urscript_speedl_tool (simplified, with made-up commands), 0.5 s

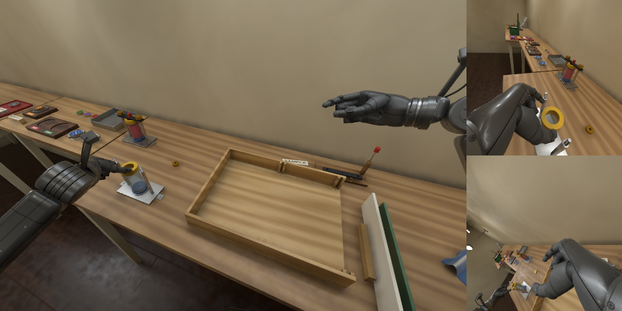R 240 201 400, -98 21 1, 5 15 99, 33, tips 15 12 125, 15 76 126, 6 43 74, -10 40 66, -21 39 59. L -376 421 424, 31 71 63, 90 -1 -43, 40, tips 15 -8 124, 15 -84 125, 6 -43 74, -10 -40 66, -21 -39 59. Base. Head 7 41. Camera 579, 0 66 75, 100 0 0

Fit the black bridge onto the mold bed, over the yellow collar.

right: speedl(in_tool([-0.135, 0.086, -0.084, -0.18, -0.68, 0.09]), a=5)
right: rq_move(193)
right: set_thumb([0.000, 0.007, -0.001])
right: set_index([0.000, -0.010, 0.000])
right: set_middle([0.000, 0.000, 0.000])
right: set_ring([0.000, 0.000, 0.000])
right: set_little([0.000, 0.000, 0.000])
left: speedl(in_tool([0.010, -0.001, -0.038, 0.00, 0.00, 0.00]), a=5)
left: rq_move(146)
left: set_thumb([0.000, 0.000, 0.000])
left: set_index([0.000, 0.000, 0.000])
left: set_middle([0.000, 0.000, 0.000])
left: set_ring([0.000, 0.000, 0.000])
left: set_little([0.000, 0.000, 0.000])
set_base([0.000, 0.000, 0.000])
set_head([0.00, 0.00])
